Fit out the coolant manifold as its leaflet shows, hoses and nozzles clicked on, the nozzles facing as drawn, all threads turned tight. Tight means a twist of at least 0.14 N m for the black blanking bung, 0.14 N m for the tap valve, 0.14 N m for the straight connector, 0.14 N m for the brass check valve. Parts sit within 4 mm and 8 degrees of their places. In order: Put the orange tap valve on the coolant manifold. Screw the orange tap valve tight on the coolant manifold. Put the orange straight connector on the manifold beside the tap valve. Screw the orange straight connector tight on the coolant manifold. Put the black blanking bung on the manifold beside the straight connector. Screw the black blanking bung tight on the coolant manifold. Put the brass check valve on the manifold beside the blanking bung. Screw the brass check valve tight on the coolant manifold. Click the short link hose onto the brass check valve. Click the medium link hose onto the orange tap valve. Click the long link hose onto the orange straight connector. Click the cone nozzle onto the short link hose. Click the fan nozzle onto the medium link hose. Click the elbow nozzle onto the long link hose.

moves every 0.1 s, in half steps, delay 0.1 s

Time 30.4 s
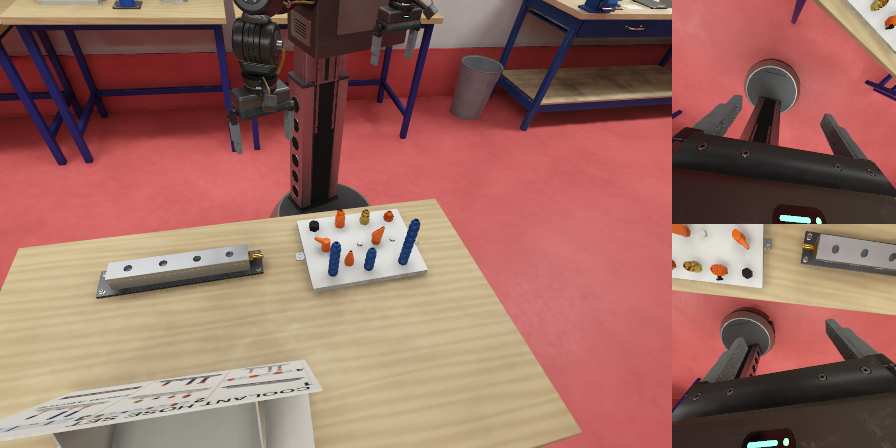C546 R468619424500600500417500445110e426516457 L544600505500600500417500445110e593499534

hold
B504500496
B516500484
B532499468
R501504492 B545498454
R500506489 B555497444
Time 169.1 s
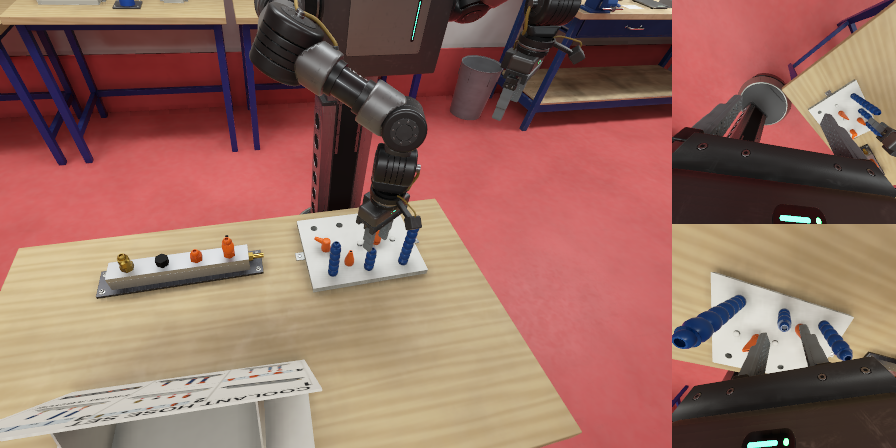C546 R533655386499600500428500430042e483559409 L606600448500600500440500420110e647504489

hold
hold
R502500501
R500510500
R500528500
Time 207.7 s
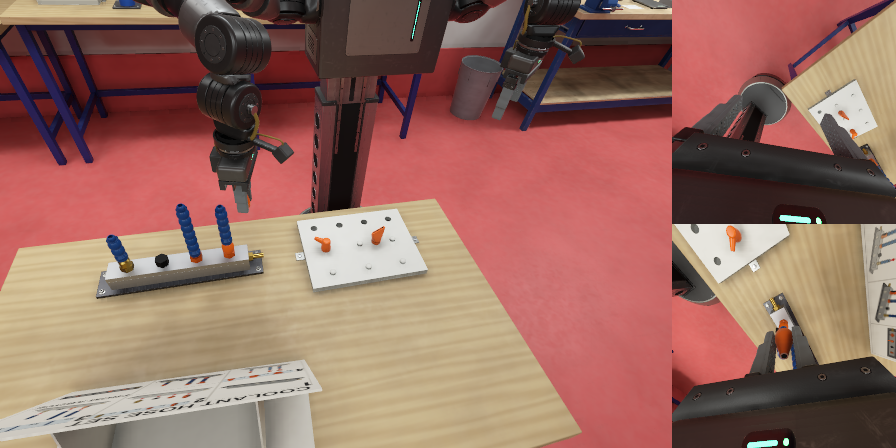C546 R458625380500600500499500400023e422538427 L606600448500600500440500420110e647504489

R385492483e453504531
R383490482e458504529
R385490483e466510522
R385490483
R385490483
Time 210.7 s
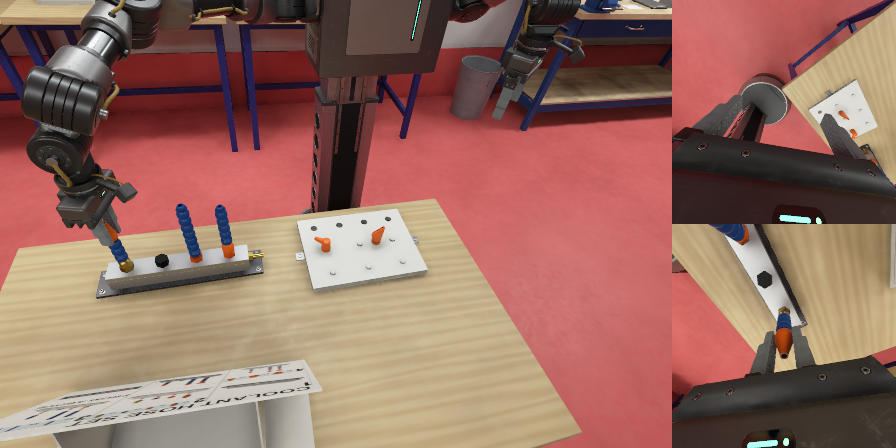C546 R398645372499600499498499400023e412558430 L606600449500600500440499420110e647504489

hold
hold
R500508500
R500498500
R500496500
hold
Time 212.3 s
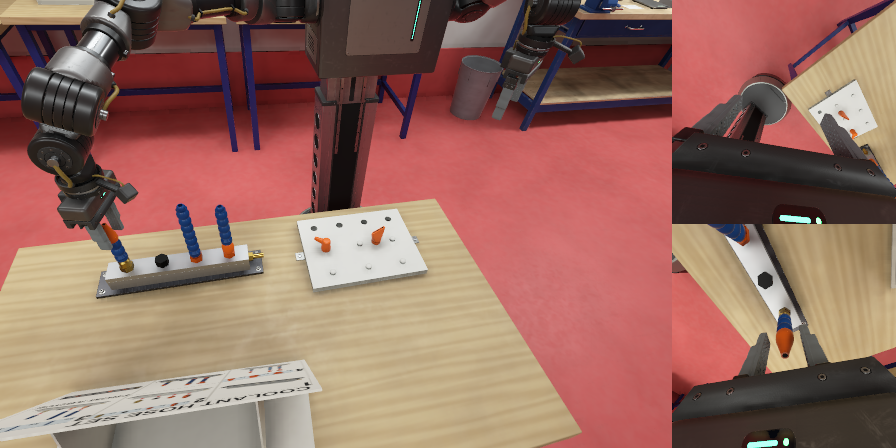C546 R398645372500600500498500400042e412557430 L606600448500600500440500420110e647504489

R500474500
R500446500
R504414500
R514398504500498500500
R537402510500494500500
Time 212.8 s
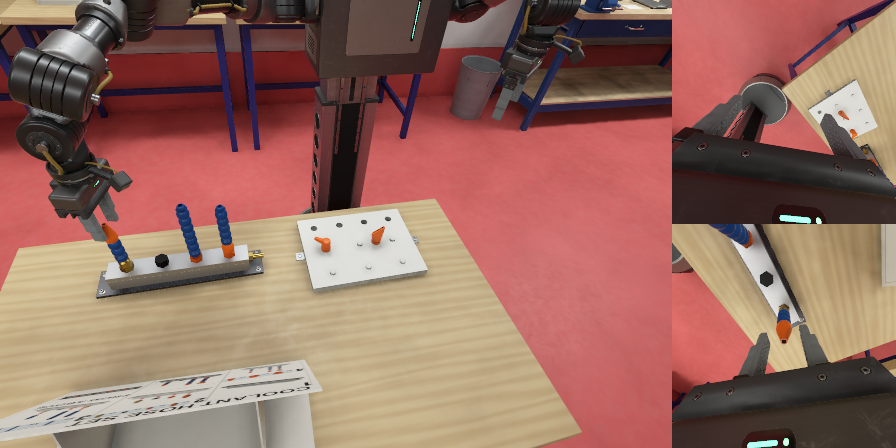C546 R398633372500600500499500400042e412550431 L606600448500600500440500420110e647504489

R562424517500492500500
R590462525503488499500
R606492528503486499500e488486517
R613514531500484500500e497484507
R615522532500484500500e504486502
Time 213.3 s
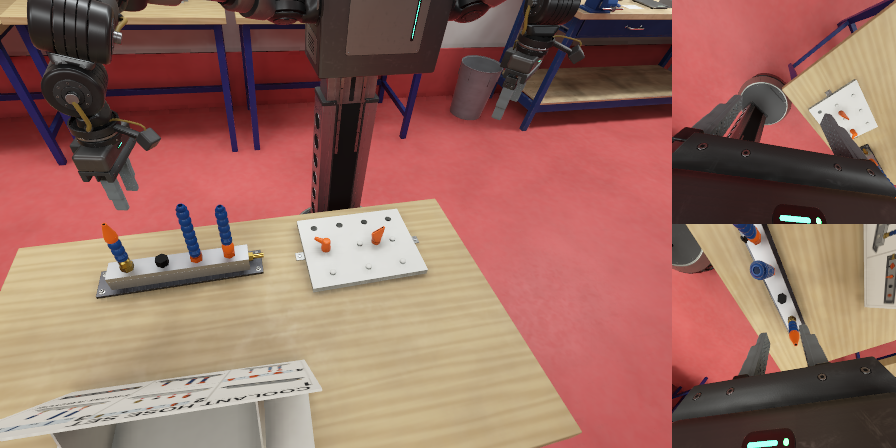C546 R415620376500600500507500400042e409544435 L606600448500600500440500420110e647504489

R617524533501482498500
R619524532501482498500
R618524531501484498500
R619526532501484498500
R619526532501484498500e547500464
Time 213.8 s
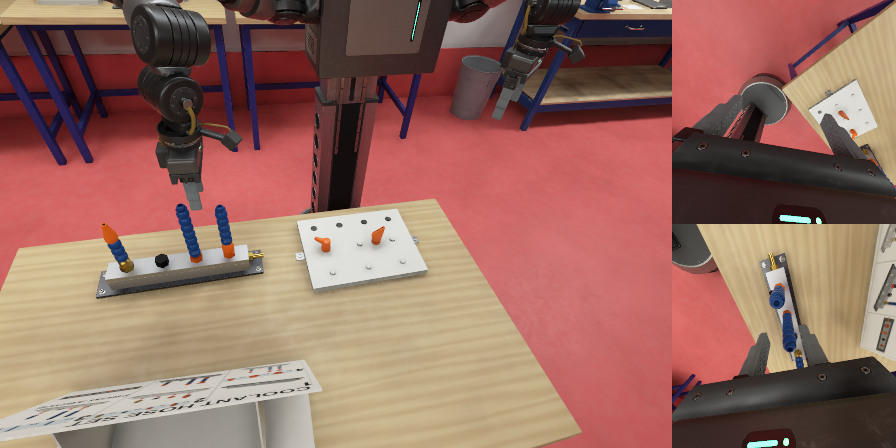C546 R446626384499600499522500402042e414542431 L606600448500600500440500420110e647504489

R618526531501482498500e555498461
R618524531501482498500e562496460
R619524534501484498500
R617524533501484498500
R616526530501484498500
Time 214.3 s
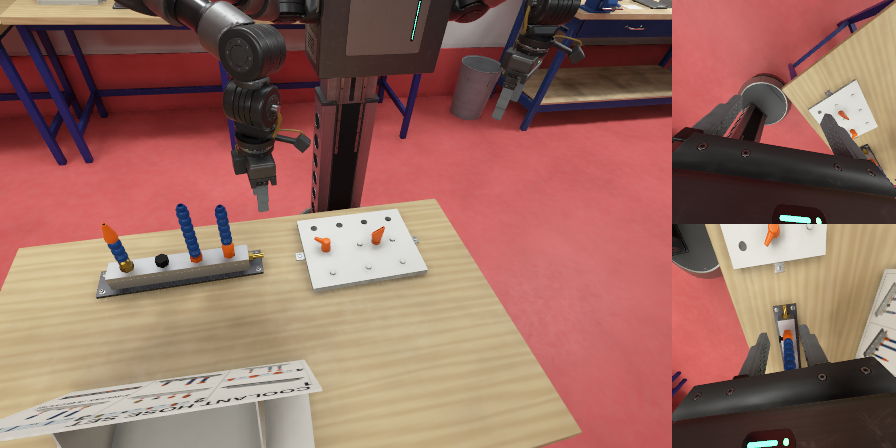C546 R476632392499600499536500407042e430542421 L606600448500600500440500420110e647504489

R616524530501484498500
R615524532501484498500e594502466
R616522530501484498500
R615524532500484500500
R614522530500484500500
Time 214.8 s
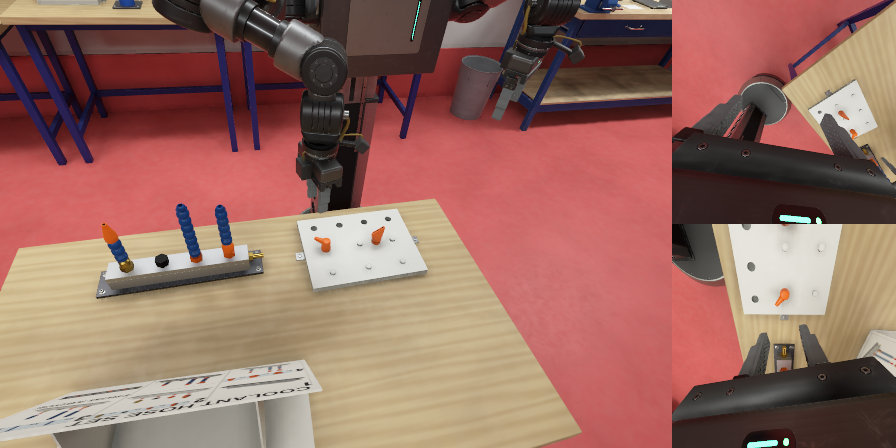C546 R502638398500600500548500412042e449543414 L606600448500600500440500420110e647504489

R613524531500482500500
R609532530500484500500
R603544529501486498500e605532495
R582566522501488498500e583550496
R557580515498492499500e561566497
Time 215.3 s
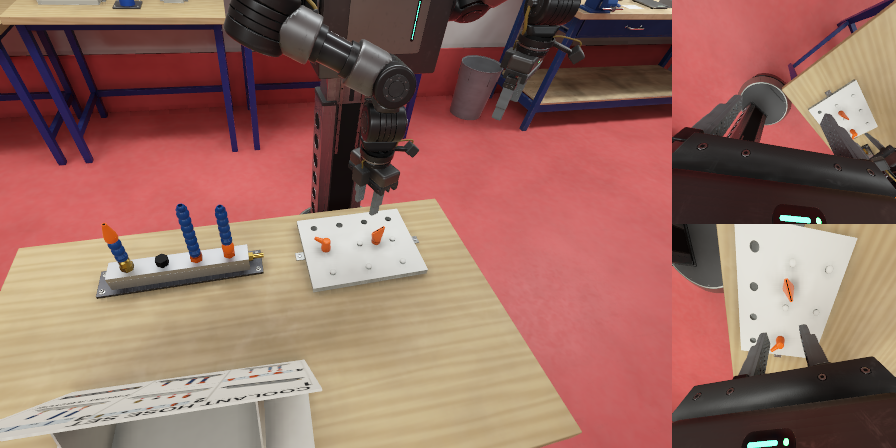C546 R532647406500600500560501420042e480551410 L606600448500600500440500420110e647504489

R531578510498494499500
R512558503
R502530501
hold
R500500500
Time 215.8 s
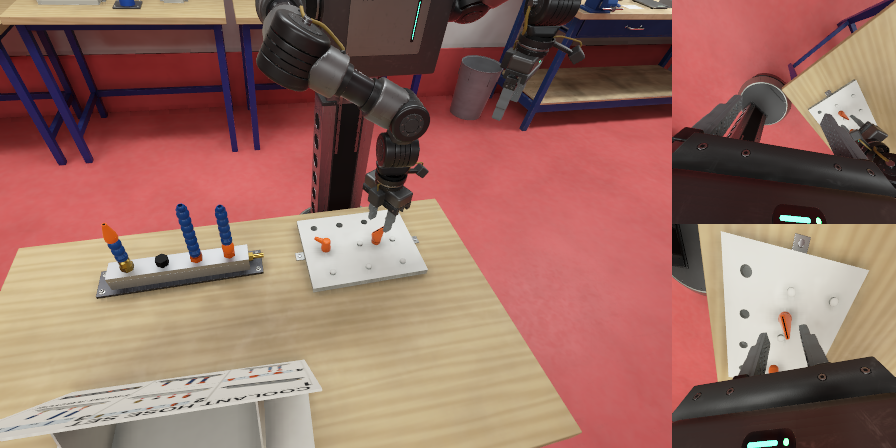C546 R538661408500600500563500422042e485562409 L606600448500600500440500420110e647504489

hold
hold
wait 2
R498500499
hold
hold
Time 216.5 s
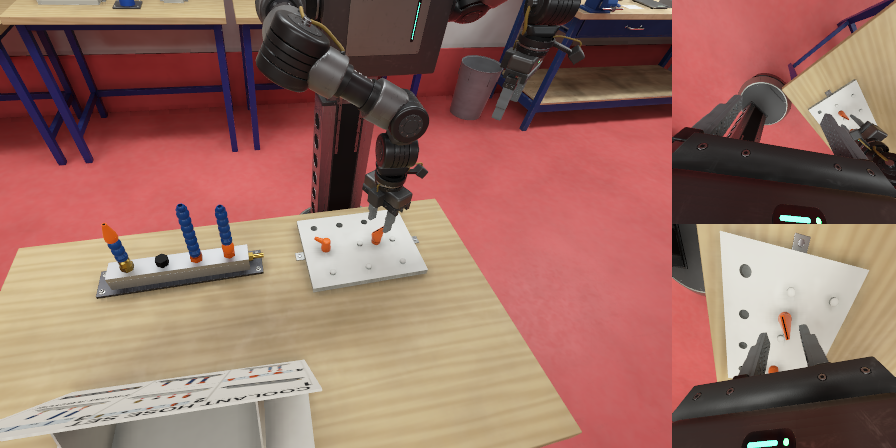C546 R538661408500600500563500422042e485562409 L606600448500600500440500420110e647504489

hold
R503520499
R503542499
R503562499
R503564499
R501554498
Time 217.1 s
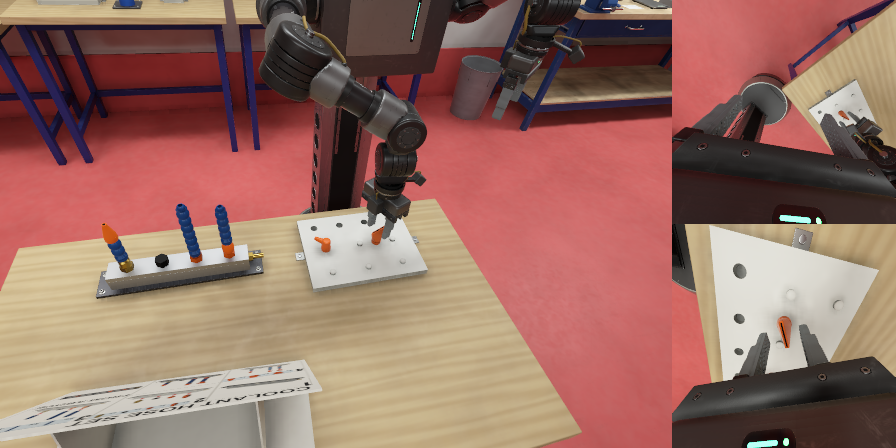C546 R539669407500600500563500422042e487567409 L606600448500600500440500420110e647504489

R500538500
R499518502
R499506502500500500500
R500500500
R500500500500500500460
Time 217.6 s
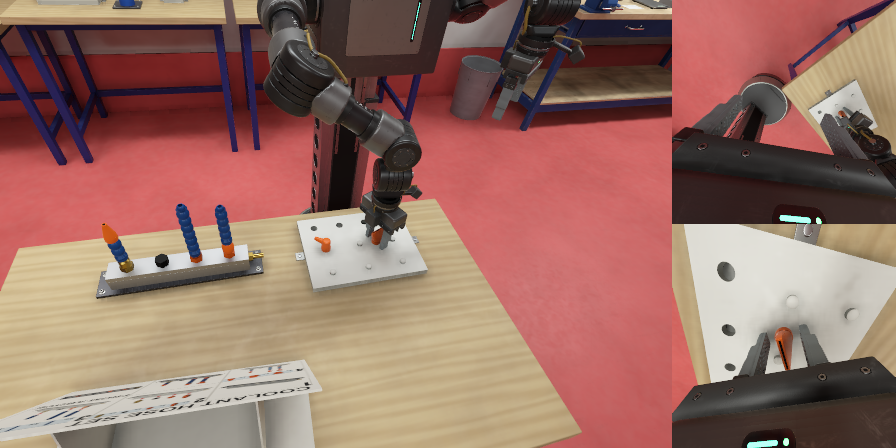C546 R539677407500600500563500422042e488574410 L606600448500600500440500420110e647504489

R500500500500500500460
R500500500500500500460
R500500500500500500470
hold
hold
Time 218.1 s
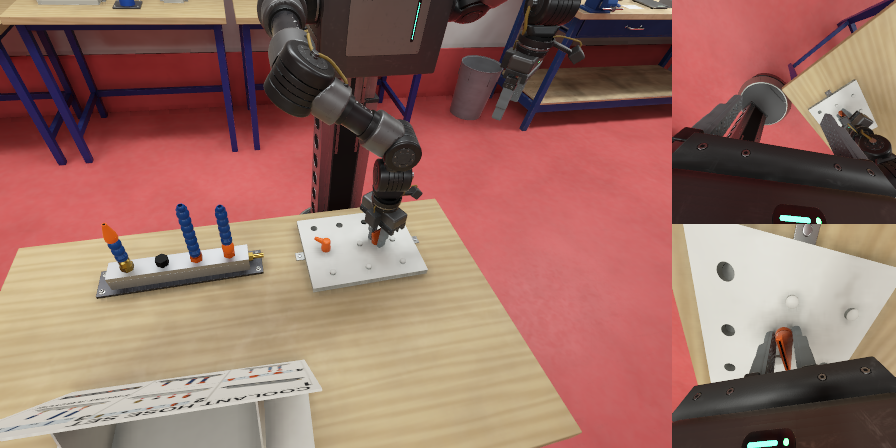C546 R539677407500600500563500422024e488574410 L606600448500600500440500420110e647504489

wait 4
R500478500
R498452499e493462497
R488424497500502500500e479438493
R476412496500504500500e465432495
R448416488500508500500e441436495
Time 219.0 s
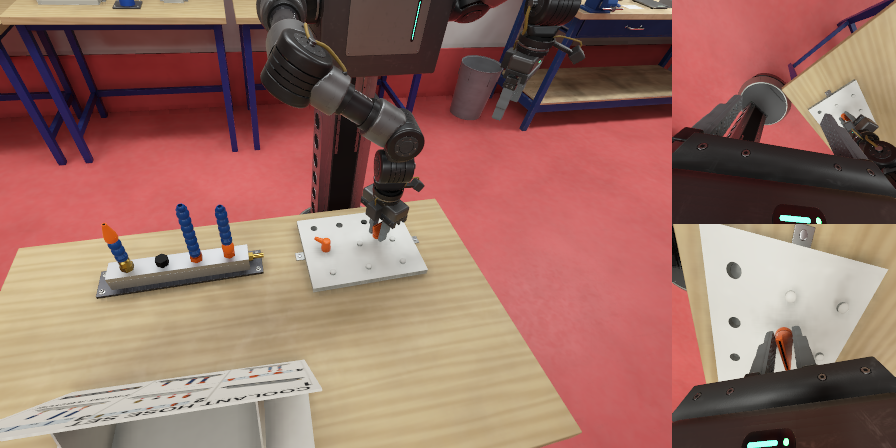C546 R537666407500600500562500422024e484564409 L606600448500600500440500420110e647504489

R424428479502510501500
R406442475502512501500
R401452475502514501500
R400454474500514500500
R401454475500514500500
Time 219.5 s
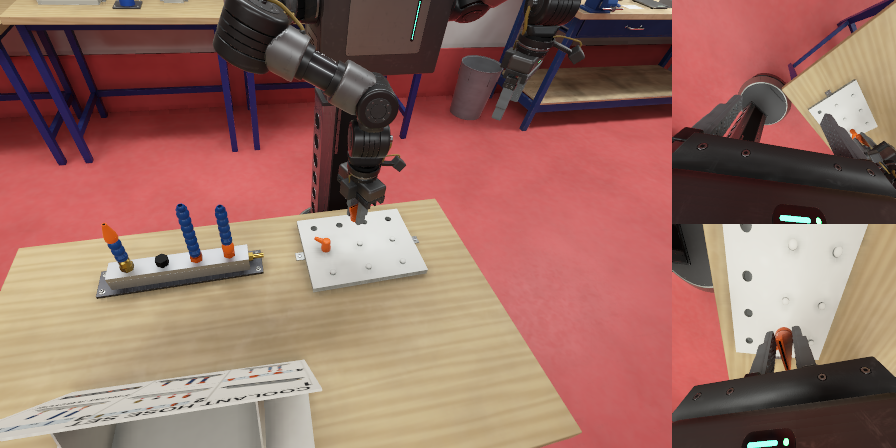C546 R517650402500600500554500416024e461553410 L606600448500600500440500420110e647504489

R401454475500514500500e409466522
R400454474502514501500e411464528
R400454474502514501500
R400454474500514500500
R400454473499514502500
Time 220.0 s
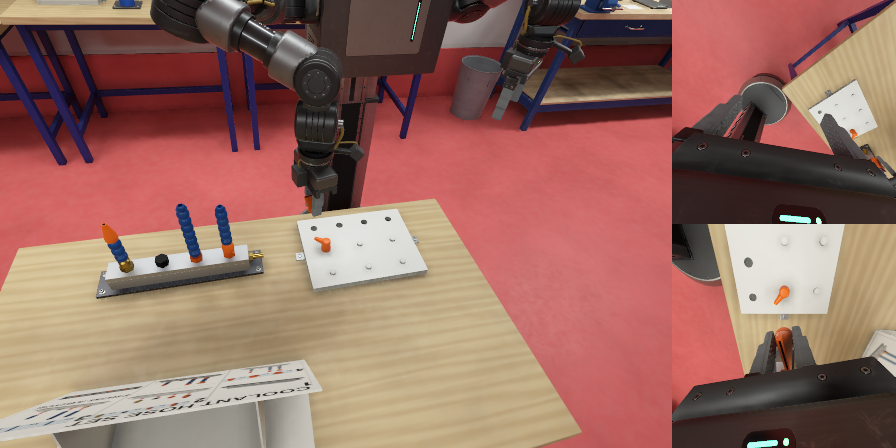C546 R492639396501600500544500410024e437545417 L606600448500600500440500420110e647504489

R400454474499514502500
R401454475499514502500
R401454475500514500500e438482540
R402454473500514500500e449470540
R406456475500514500500e461466537
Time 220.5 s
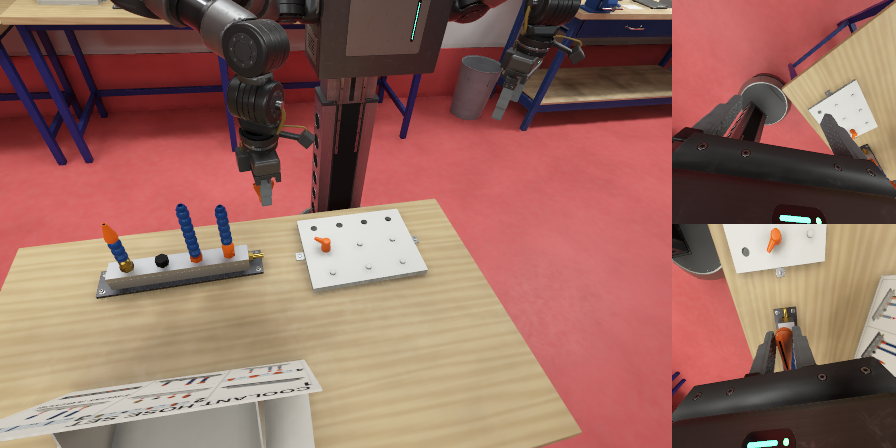C546 R467627389501600500532500405024e420540427 L606600448500600500440500420110e648504489

R420466479499512502500
R436480482499510502500
R459502488
R476520494
R492520499
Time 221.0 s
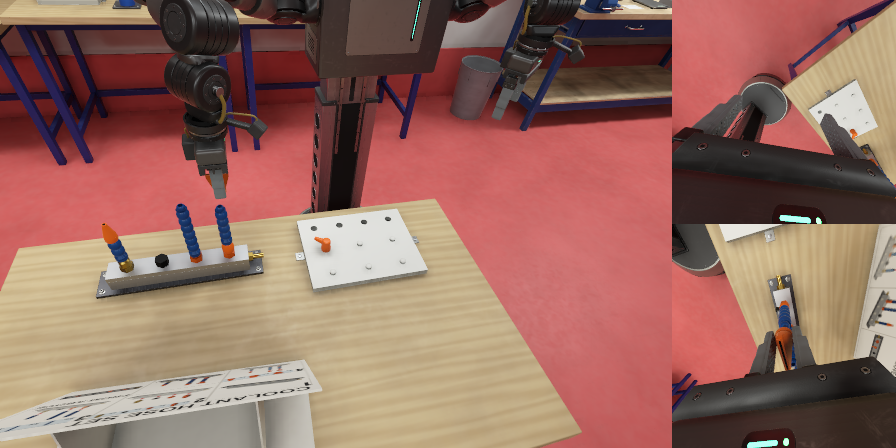C546 R450622385500600500525500403024e414539432 L606600448500600500440500420110e647504489

hold
hold
hold
hold
hold
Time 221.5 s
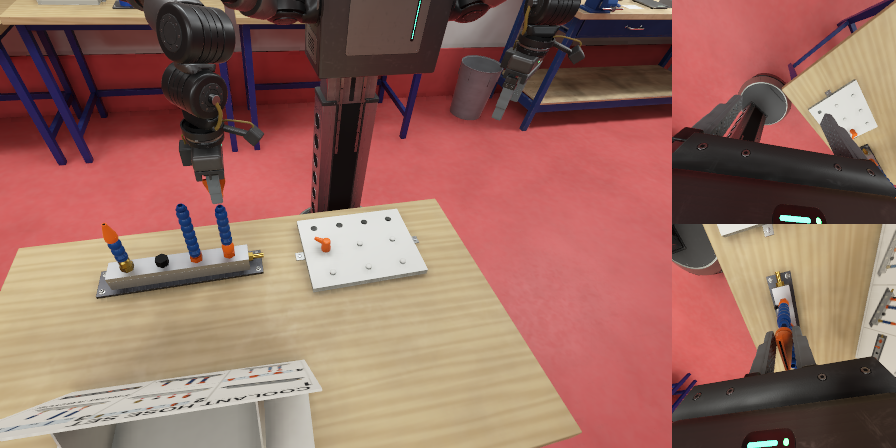C546 R450624385500600500525500403024e414540432 L606600448500600500440500420110e647504489

hold
R502500501
hold
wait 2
R500512500
R501526498500502500500
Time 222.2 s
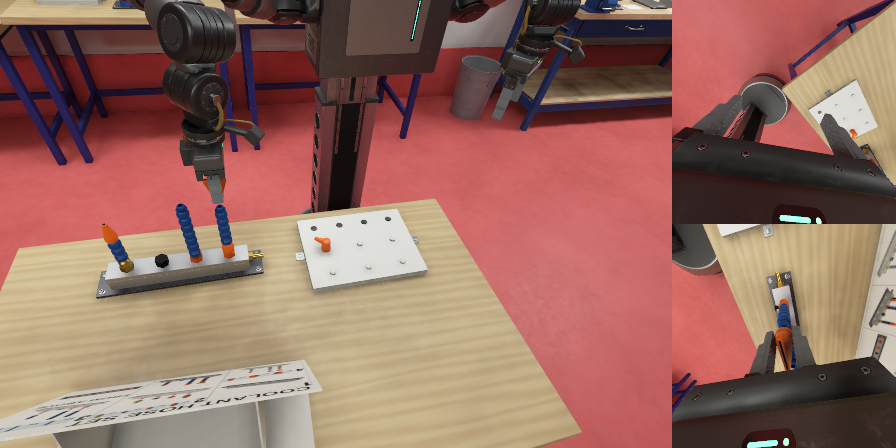C546 R450625385500600500525500403024e414540432 L606600448500600500440500420110e647504489

R498532499
R500528500
R500522500
R500516500
R500508500
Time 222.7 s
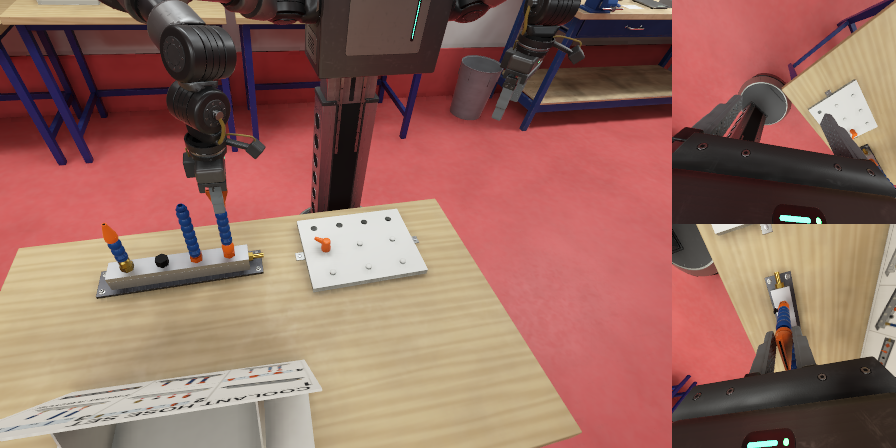C546 R450631385500600500524500403024e414543431 L606600448500600500440500420110e647504489

hold
hold
R500510500
R500516500
R500522500
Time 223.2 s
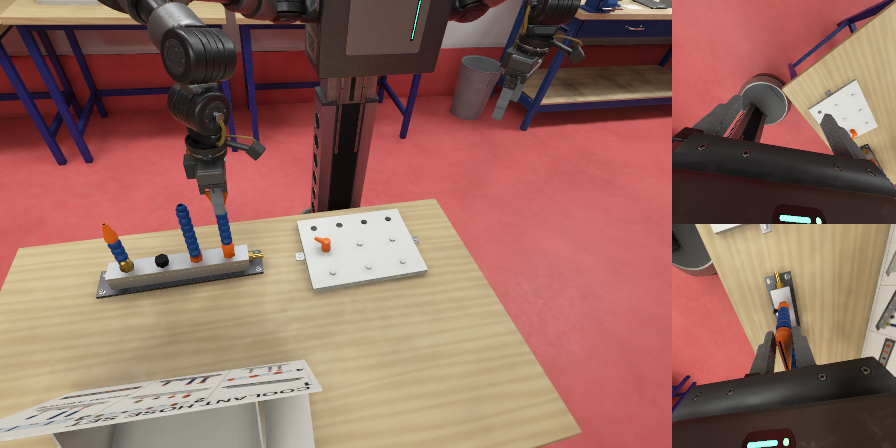C546 R450632385500600499524500403024e414544431 L606600448500600500440500420110e647504489

R500526500
hold
hold
R500508500
R500498500
R500496500e501490503
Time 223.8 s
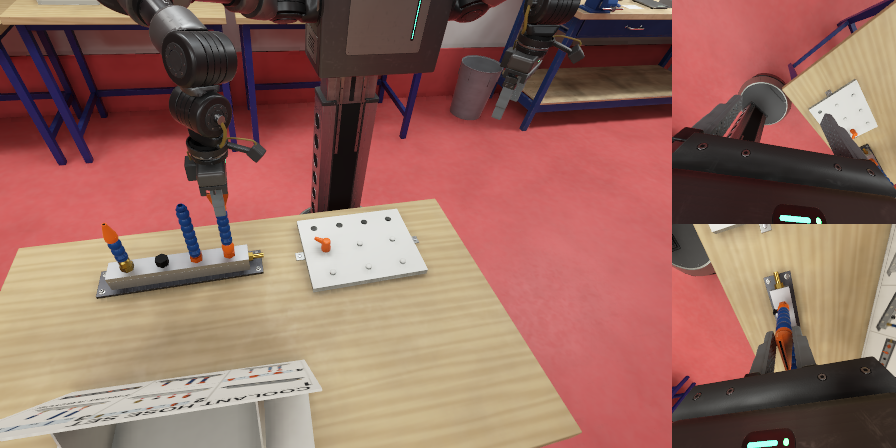C546 R450633385500600499524499403024e414545430 L606600449500600500440500420110e647504489

hold
hold
hold
hold
R500496500500500500518
hold
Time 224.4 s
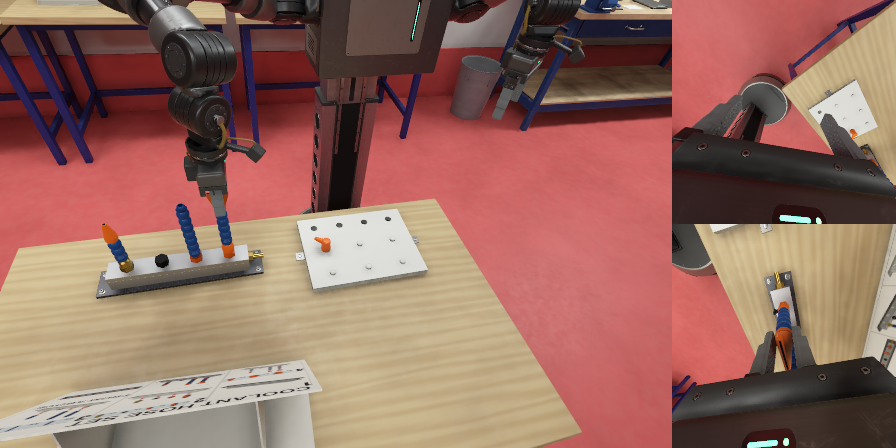C546 R450633385500600500524500403024e415543430 L606600448500600500440500420110e647504489

hold
hold
hold
R500500500
hold
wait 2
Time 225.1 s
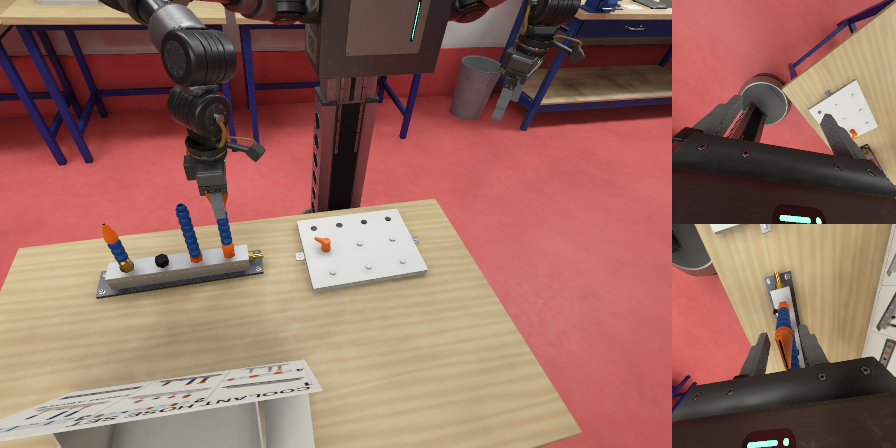C546 R450632385500600500524500403042e415543430 L606600448500600500440500420110e647504489

R500476500
R500452500
R504426502
R509420504500502500500
R522440505500506500500
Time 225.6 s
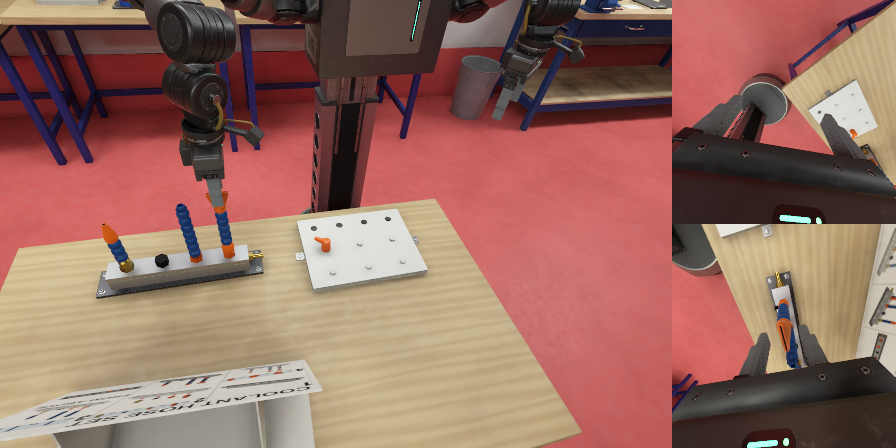C546 R451620385500600499524499403042e415538433 L606600448500600500440500420110e647504489

R537474510502514501500e522474495
R557516515502520501500e530490483
R571548517500526500500e535508472
R583568520500530500500
R587572522501530498500
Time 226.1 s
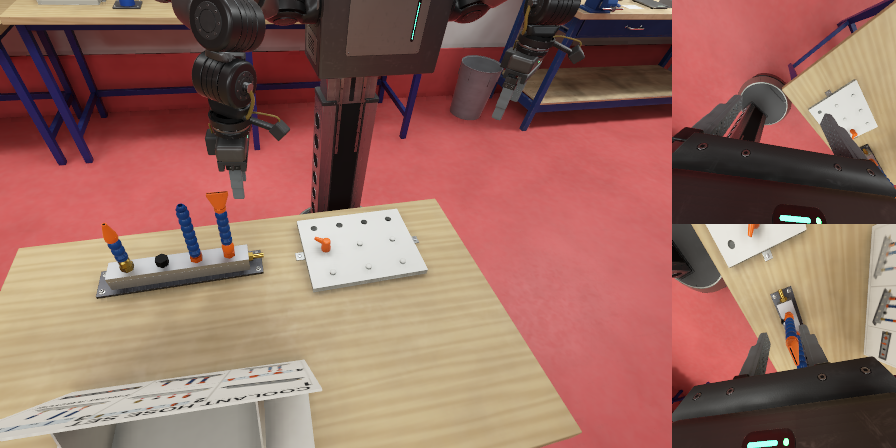C546 R465624389499600500505500400042e422537427 L606600448500600500440500420110e647504489

R589574522501530498500
R588576524501532498500
R588574524500532500500
R587574522500530500500e571542460
R587574522498530499500e574542463
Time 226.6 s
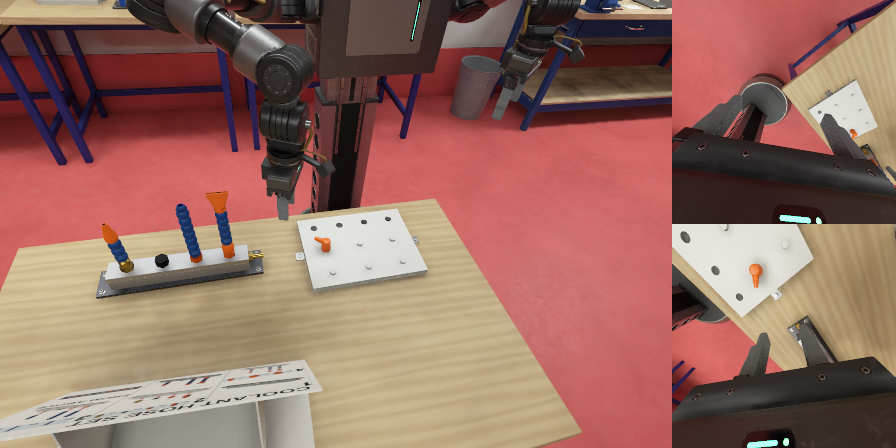C546 R487643394499600500479500402042e438547416 L606600448500600500440500420110e647504489

R589574522499532497500e577550467
R582574522499530497500e574552472
R572572520500526500500
R546562514500516500500
R524546506500508500500
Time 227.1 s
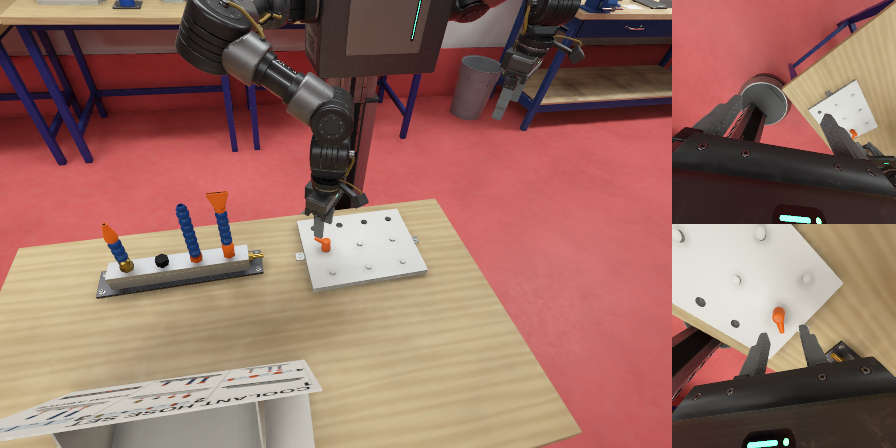C546 R506661399499600500457500410042e455560410 L606600448500600500440500420110e647504489

R504526502
R500510500
hold
hold
hold
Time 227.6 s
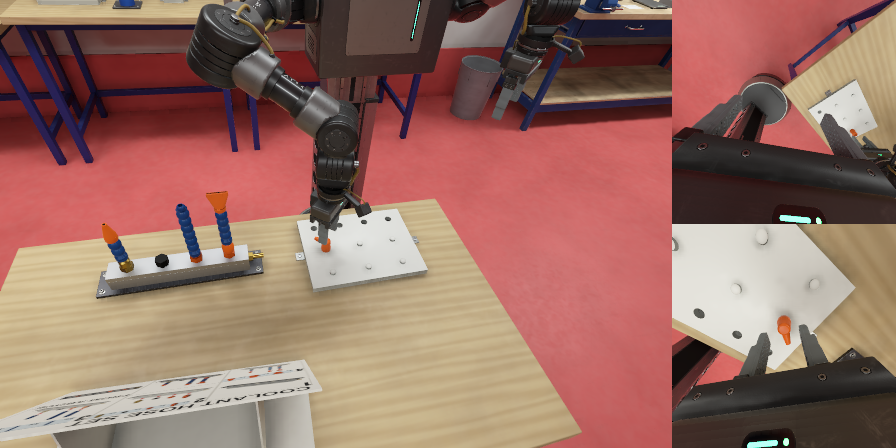C546 R507664399499600500456500410042e457562409 L606600448500600500440500420110e647504489

R499518502
R497536501
R497550501
R501550498
R500542500
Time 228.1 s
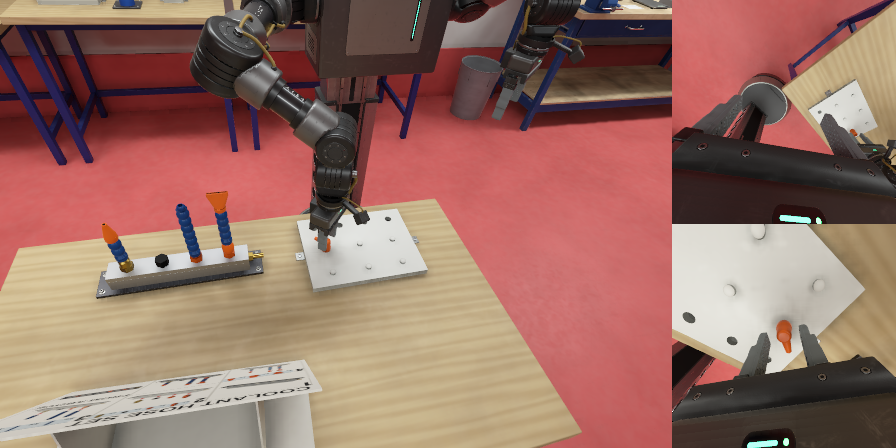C546 R506673399499600500456500410042e458569409 L606600448500600500440500420110e647504489

R500530500
R500516500
hold
hold
R499498502498500499460
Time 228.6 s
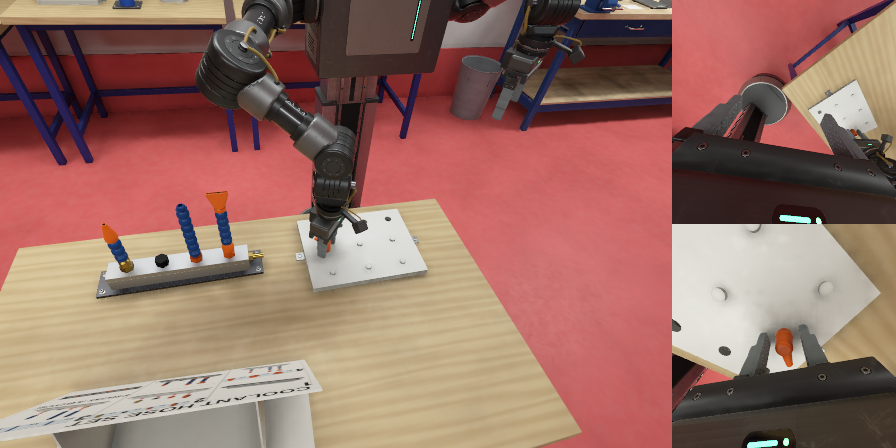C546 R506677399499600500456500410042e459572409 L606600448500600500440500420110e647504489

R500498500498500499460
R500498500500500500460
R500500500500500500471
hold
hold
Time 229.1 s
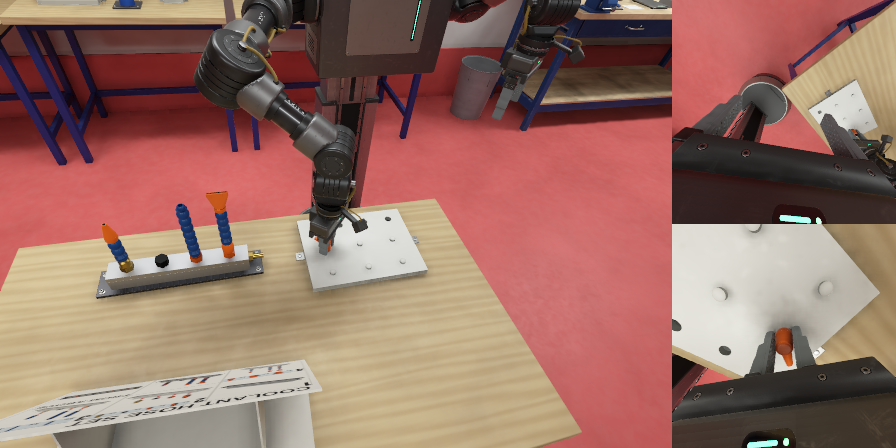C546 R506677399500600500456500410024e458572409 L606600448500600500440500420110e647504489

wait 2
R500476500e498480499
R500448500e492460499
R500416500e484438502
R502396501e480428504
R500384500e485416509
